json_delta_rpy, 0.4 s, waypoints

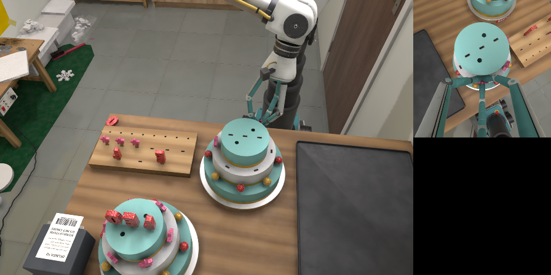R 481 -55 984, 33 -15 -93, -77 -61 -18, 3, tips 0 -7 198, 5 2 199, -9 6 198. Base. Camera 1036 -24 1638, -58 -19 -79, -27 96 -4

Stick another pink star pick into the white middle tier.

{"arm": {"position": {"x": 0.2, "y": -0.5, "z": -5.9}, "rotation": {"roll": 0.4, "pitch": 0.0, "yaw": 0.8}, "grip": 0.00, "thumb": {"thumb_x": 0.0, "thumb_y": 4.6, "thumb_z": -1.4}, "index": {"index_x": -10.0, "index_y": -5.0, "index_z": -4.0}, "middle": {"middle_x": 11.0, "middle_y": -7.0, "middle_z": -3.0}}, "base": {"forward": -0.2, "left": -0.3, "turn_left": 0.0}}
